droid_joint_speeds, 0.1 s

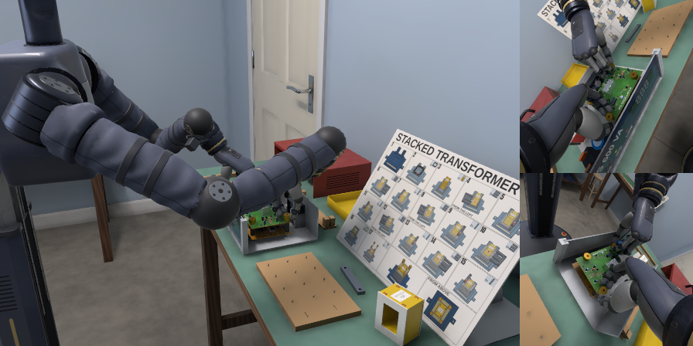R joints 57 21 -48 67 88 -99 -86, 543 -107 893, 0 0 -100, -55 84 0, 17, tips 13 30 124, 23 63 125, 5 61 124, -9 41 60, -21 40 54. L joints 35 22 -55 121 21 -89 39, 449 7 893, 0 -1 -100, -90 44 0, 17, tips 15 -30 123, 24 -62 124, 6 -62 124, -9 -40 59, -21 -40 54. Torso joints 707. Base. Camera 244 -1076 1397, 22 90 -37, 97 -24 -2

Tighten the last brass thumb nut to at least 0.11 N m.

[0.00, 0.00, 0.00, -0.02, -0.01, 0.01, -0.01, 0.82, 0.000, 0.000, 0.000, 0.000, 0.000, 0.000, 0.000, 0.000, 0.000, 0.000, 0.000, 0.000, 0.000, 0.000, 0.000, 0.41, 0.25, -0.46, -0.01, 0.23, 0.20, 0.45, 0.84, 0.000, 0.000, 0.000, 0.000, 0.000, 0.000, 0.000, 0.000, 0.000, 0.000, 0.000, 0.000, 0.000, 0.000, 0.000, 0.006, 0.000, 0.000, 0.00]
